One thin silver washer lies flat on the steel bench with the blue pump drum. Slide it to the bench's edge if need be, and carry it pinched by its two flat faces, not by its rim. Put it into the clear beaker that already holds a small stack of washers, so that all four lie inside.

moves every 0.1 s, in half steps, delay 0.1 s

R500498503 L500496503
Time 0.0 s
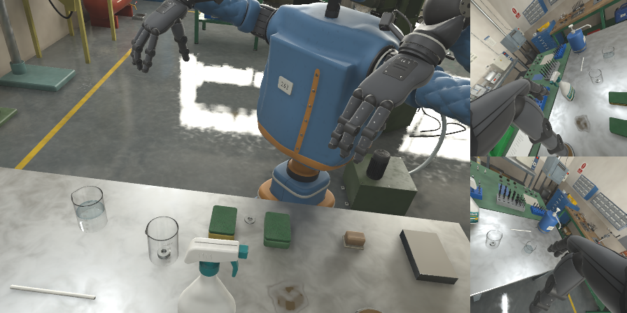C537 R466585456500600500423500436096t517487622i529606624m506607625r482607621e461560543 L560577374500600500577500564096t517513622i529394623m506393625r482393621e642574389

hold
Rr501490501
Rr504458495
Rr505437468 L502498504
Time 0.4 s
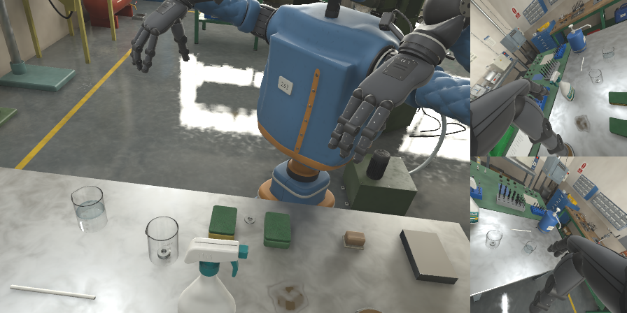C537 R466585455500600500423500436096t517487622i529606624m506607625r482605621e461560543 L560577374500600500577500564096t517513622i529394623m506393625r482393621e642574389

Rr504448448
Rr501476454
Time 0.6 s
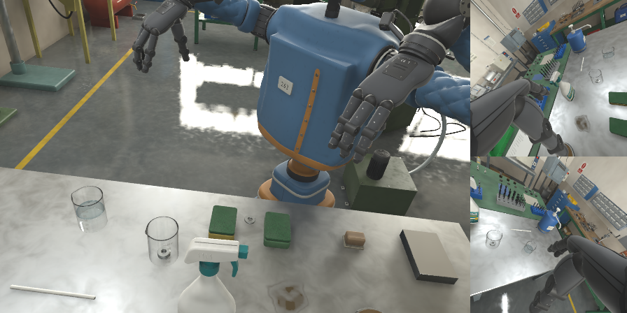C537 R466585456500600500423500436096t517487622i529606624m506607625r486564614e461560543 L560577374500600500577500564096t517513622i529394623m506393625r482393621e642574389

Rr500496476
Rr500500492
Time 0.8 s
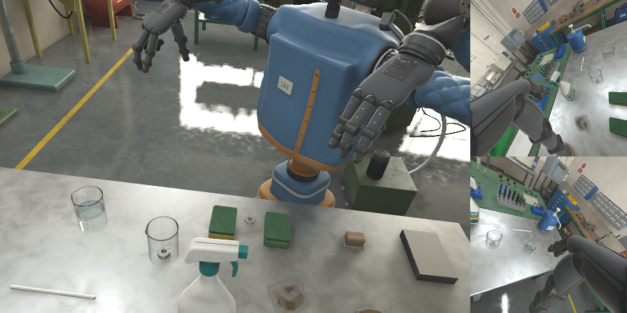C537 R466585456500600500423500436096t517487622i529606624m506607625r487540575e461560543 L560577374500600500577500564096t517513622i529394623m506393625r482393621e642574389

hold
R507502501500498500500t500506502i499494501m500494500
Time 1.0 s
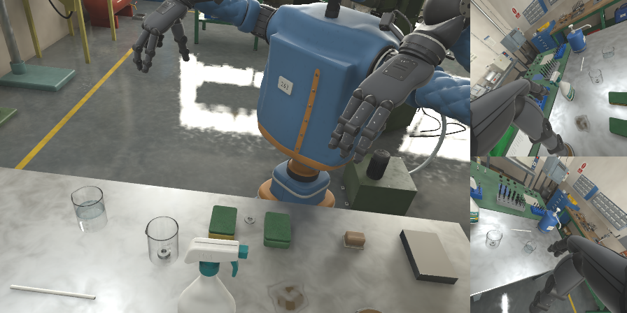C537 R466585455500600500423500436096t517487622i529606624m506607625r487540568e461560543 L560577374500600500577500564096t517513622i529394623m506393625r482393621e642574389

R515508495500496500500t500511502i499489501m500488500
R533522485501492501500t500512502i499489501m500488500
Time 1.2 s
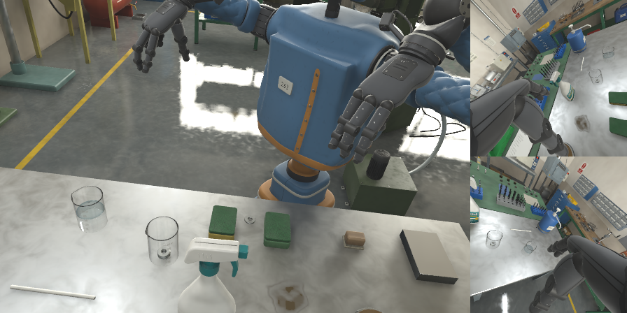C537 R466585455500600500423500436096t517488622i529604624m506606625r487540567e461560543 L560577374500600500577500564096t517513622i529394623m506393625r482393621e642574389

R551536474503486503500t500512500i499488500m500488500
R563544468504482504500t500509500i499488500m500488500
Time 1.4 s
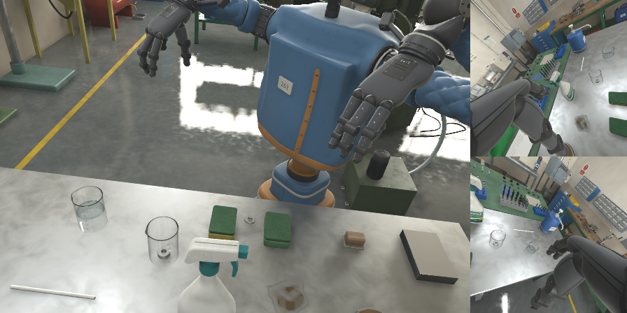C537 R470588453500600501425500434083t517497624i528595625m506597625r487540567e461561541 L560577374500600500577500564096t517513622i529394623m506393625r482393621e642574389

R564546467504482504500t500509500i499489500m500488500
R564546467506482503500t500511500i499489500m500488500
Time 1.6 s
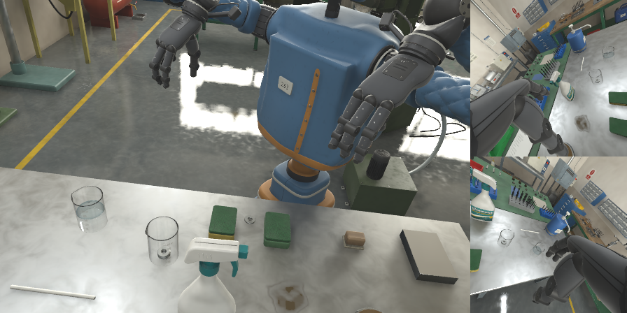C537 R476593450498600503430501429069t517503624i527588625m506590625r487540567e462562537 L560577374500600500577500564096t517513622i529394623m506393625r482393621e642574389

R563548468506480503500t500510500i499488500m500488500
R561550469503480503500t500509500i499488500m500488500
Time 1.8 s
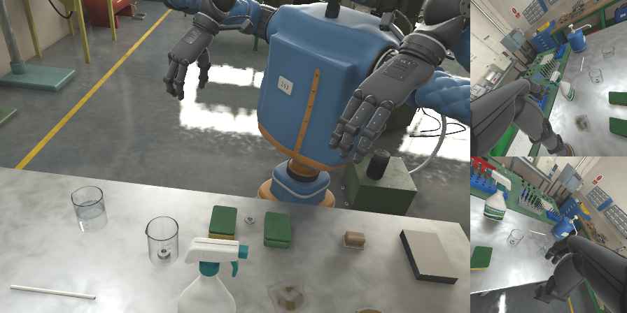C537 R483598445497600505435502424057t517509624i527582625m506582625r487540567e464563531 L560577374500600500577500564096t517513622i529394623m506393625r482393621e642574389

R560552471503482503500t500509500i499488500m500488500
R558552470503482503500t500509500m500488500
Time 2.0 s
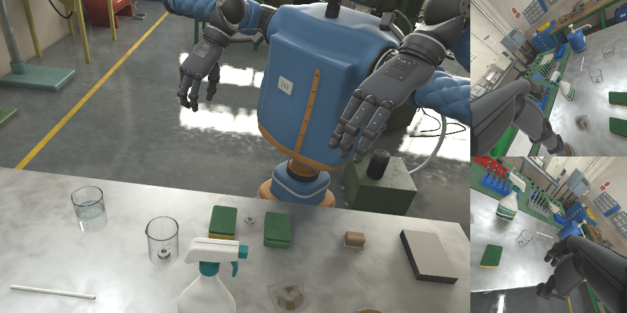C537 R490604441495600506441502419043t517515624i526574625m506574625r487540567e466565526 L560577374500600500577500564096t517513622i529394623m506393625r482393621e642574389

R558554470503482503500t500510500i499494500m500495500
R556558473506482503500t500505500i500498500m500499500
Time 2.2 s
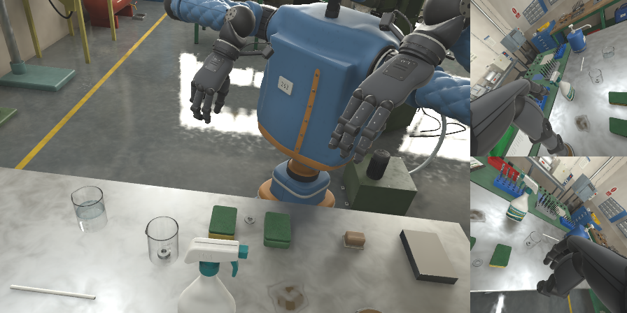C537 R496610438493599508447503415031t517520624i525567625m506567625r487540567e468568520 L560577374500600500577500564096t517513622i529394623m506393625r482393621e642574389

R553560473506482503500t501511497i499492498m500494498r500500498
R551562474503480503500t500503500i500498500m500498500r500501500
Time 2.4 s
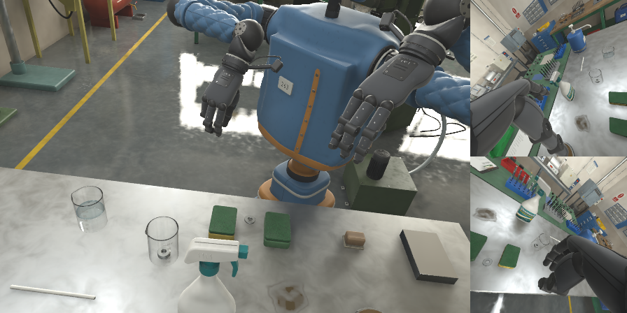C537 R503617434492599510453504412024t517525624i525565625m506565625r487540567e471571515 L560577374500600500577500564096t517513622i529394623m506393625r482393621e642574389

R547564476503480503500t500505499i500497499m500498499
R543566477503482503500t501514496i499493498m500494498r500500498
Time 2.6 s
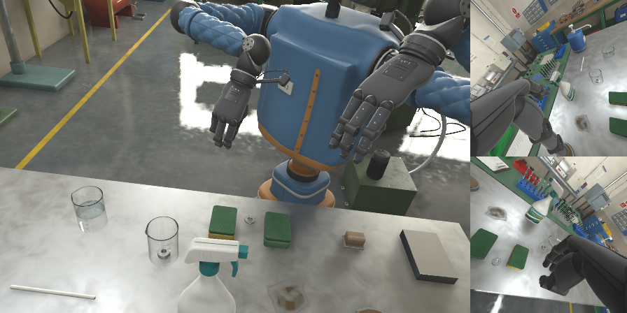C537 R508624431490599511460506409015t518530623i525561624m506562624r487540566e474574510 L560577374500600500577500564096t517513622i529394623m506393625r482393621e642574389

R542570479503482503500t499501500i500501500m500501500r500499500
R540572480503482503500t500503499i500499500m500498500e526548469
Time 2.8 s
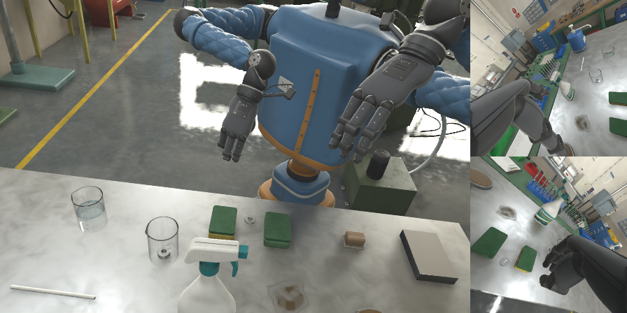C537 R513632428488599512466507406011t518533622i525560624m506561623r487541566e477578506 L560577374500600500577500564096t517513622i529394623m506393625r482393621e642574389

R536574482503482503500t499493503i500505502m500504502e526576475
R531576485503482503500t500496501i500503501m500502501e525594482
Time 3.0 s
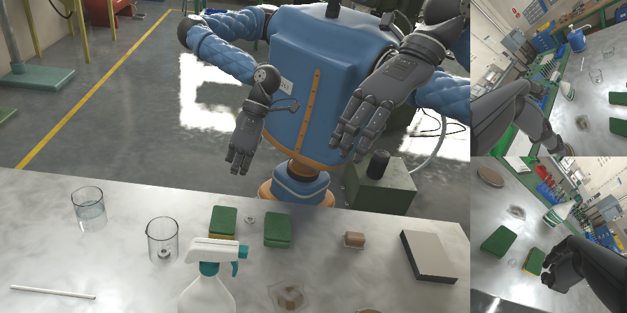C537 R518640425486598512473508404009t517535622i525560624m506561624r487540566e480583503 L560577374500600500577500564096t517513622i529394623m506393625r482393621e642574389

R528576488503484503500e528592488
R522574491503486503500e527576492
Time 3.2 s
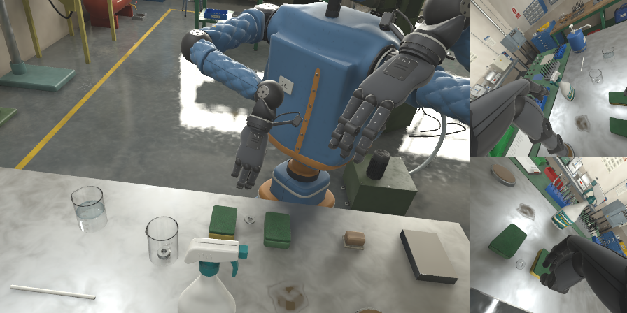C537 R521649423484598513480510403013t517532623i525562625m506562624r487540566e482593501 L560577374500600500577500564096t517513622i529394623m506393625r482393621e642574389

R517566491503486503500e522550494
R511550497501490501500e517534497
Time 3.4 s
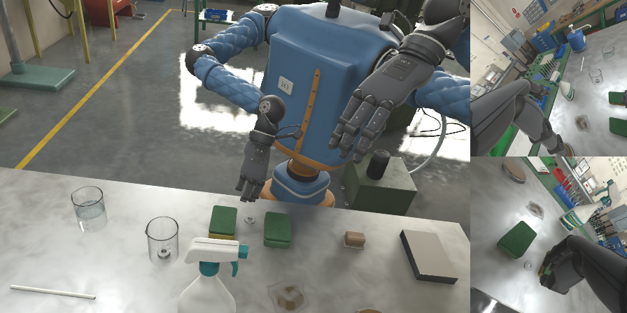C537 R524658421482597514485511402015t517531623i525563625m506563625r487540566e485602500 L560577374500600500577500564096t517513622i529394623m506393625r482393621e642574389

R506530500500494500500e510528501
R503514500e507522501
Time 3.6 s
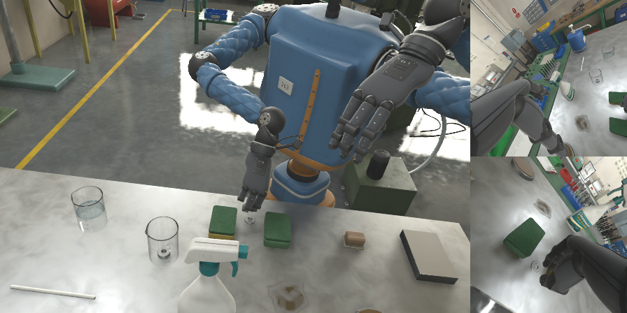C537 R525665420481597514490512401015t517531623i525563625m506563625r487540566e488607500 L560577374500600500577500564096t517513622i529394623m506393625r482393621e642574389

R501504501e506520503
Re504514501
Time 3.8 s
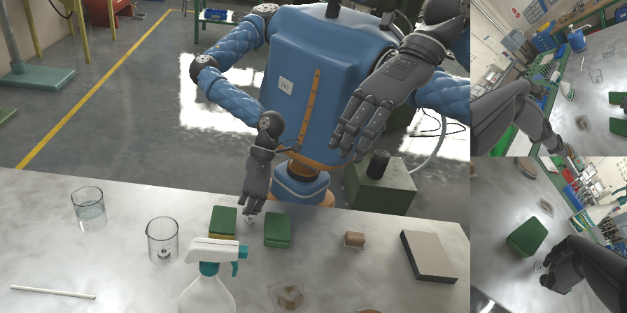C537 R525666420481597514490512401015t517531623i525563625m506563625r487540566e488608500 L560577374500600500577500564096t517513622i529394623m506393625r482393621e642574389

hold
hold
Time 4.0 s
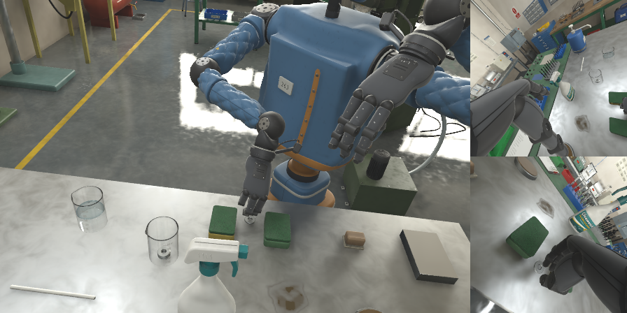C537 R525666420481597514490512401015t517531623i525563625m506563625r487540566e488610500 L560577374500600500577500564096t517513622i529394623m506393625r482393621e642574389

hold
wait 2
R500496506
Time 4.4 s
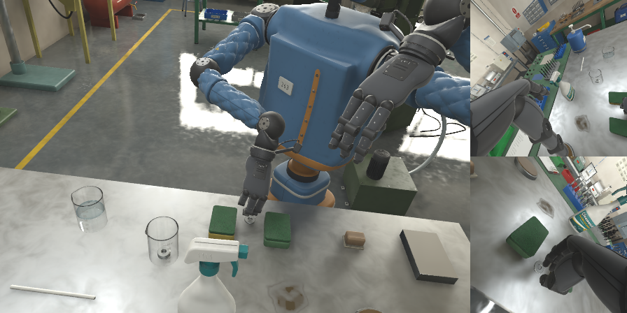C537 R525666420481597514490512401015t517531623i525563625m506563625r487540566e488610500 L560577374500600500577500564096t517513622i529394623m506393625r482393621e642574389

R500494506
hold
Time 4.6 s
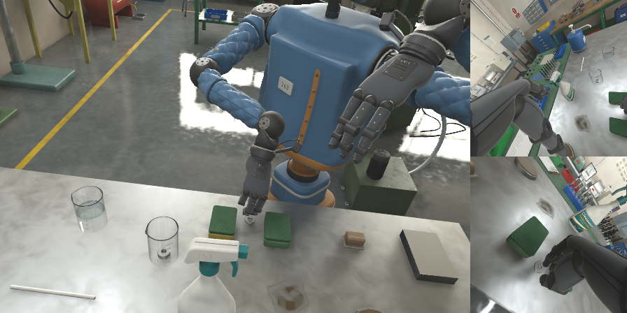C537 R525666420481597514490512401015t517531623i525563625m506563625r487540566e488610500 L560577374500600500577500564096t517513622i529394623m506393625r482393621e642574389

hold
hold
R502502507
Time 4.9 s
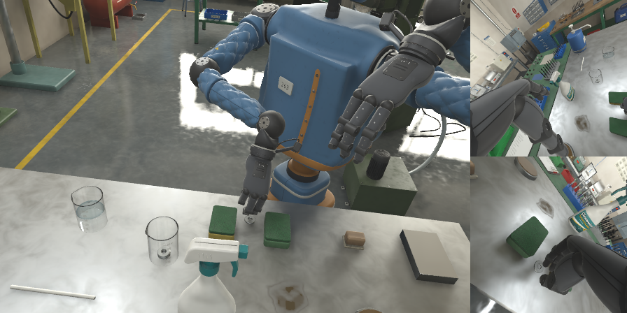C537 R525666420481597514490512401015t517531623i525563625m506563625r487540566e488609500 L560577374500600500577500564096t517513622i529394623m506393625r482393621e642574389

R502506510
R502510510
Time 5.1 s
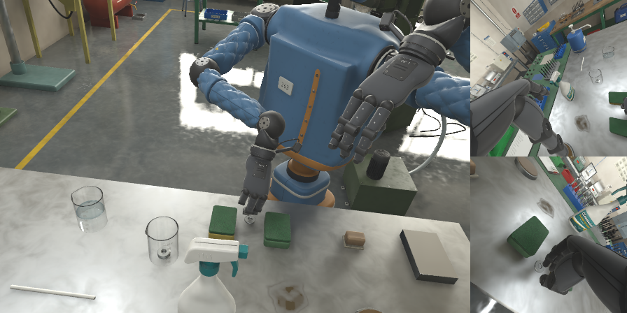C537 R525667421481597514490512401015t517531623i525563625m506563625r487540566e488610500 L560577374500600500577500564096t517513622i529394623m506393625r482393621e642574389

R500510508
R497510503
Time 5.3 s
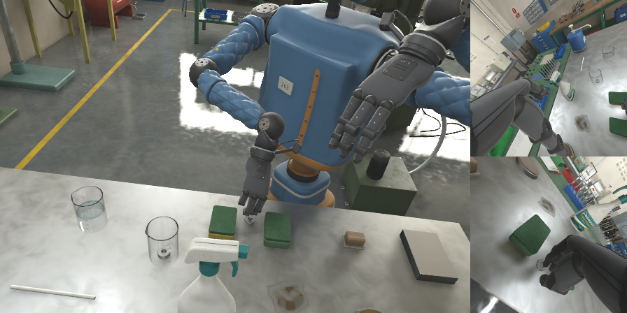C537 R526668422481597514490512401015t517531623i525563625m506563625r487540566e488610501 L560577374500600500577500564096t517513622i529394623m506393625r482393621e642574389

R496508499
R496508499
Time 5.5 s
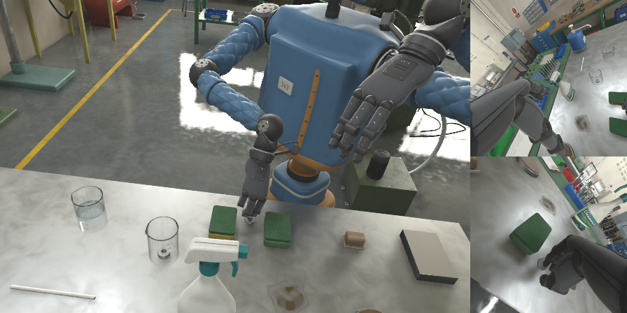C537 R525669422481597514490512401015t517531623i525563625m506563625r487540566e488611501 L560577374500600500577500564096t517513622i529394623m506393625r482393621e642574389

R494508497
R496506499
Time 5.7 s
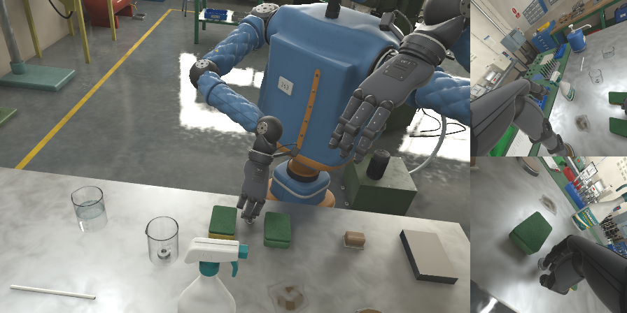C537 R524671421481597514490512401015t517531623i525563625m506563625r487540566e488611501 L560577374500600500577500564096t517513622i529394623m506393625r482393621e642574389

R502504504
R503504514
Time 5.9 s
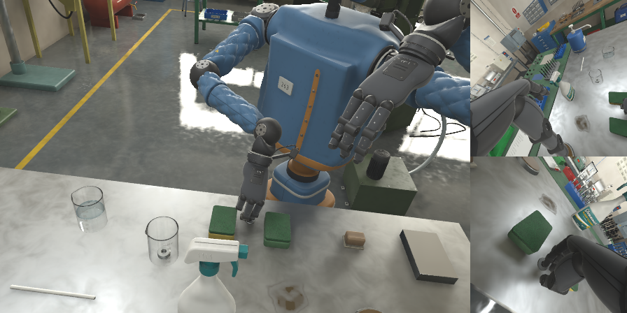C537 R524671421481597514490512401015t517531623i525562625m506563625r487540566e488612501 L560577374500600500577500564096t517513622i529394623m506393625r482393621e642574389

R505502527
R504498542
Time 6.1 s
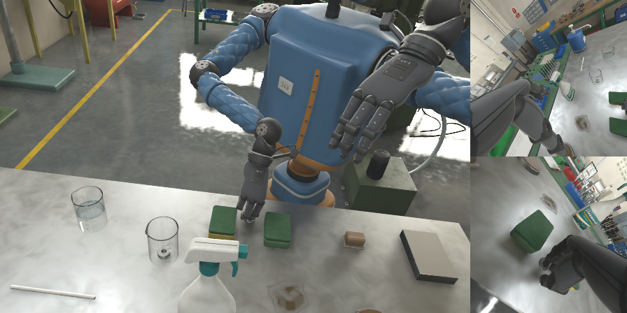C537 R525672422481597513490512401015t517531623i525563625m506563625r487540566e488612501 L560577374500600500577500564096t517513622i529394623m506393625r482393621e642574389

R501500555
R486500556
